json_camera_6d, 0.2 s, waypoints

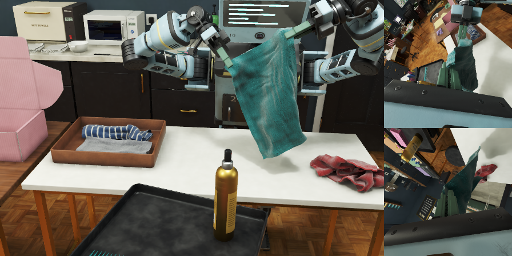R 119 -198 1187, 45 81 -38, 38 21 90, 3. L 281 -264 1087, -88 42 21, 37 34 87, 3. Base. Camera 1477, 1 -90 -43
{"right": {"position": [0.119, -0.198, 1.187], "rotation": [-0.808, 0.548, 0.215, 0.382, 0.210, 0.900], "gripper": 0.003}, "left": {"position": [0.281, -0.264, 1.087], "rotation": [-0.294, -0.841, 0.455, 0.366, 0.341, 0.866], "gripper": 0.003}, "base": [0.000, 0.000, 0.000]}

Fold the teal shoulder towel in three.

{"right": {"position": [0.089, -0.206, 1.169], "rotation": [-0.902, 0.412, 0.129, 0.281, 0.332, 0.900], "gripper": 0.003}, "left": {"position": [0.276, -0.243, 1.090], "rotation": [-0.373, -0.883, 0.284, 0.298, 0.176, 0.938], "gripper": 0.004}, "base": [0.000, 0.000, 0.000]}
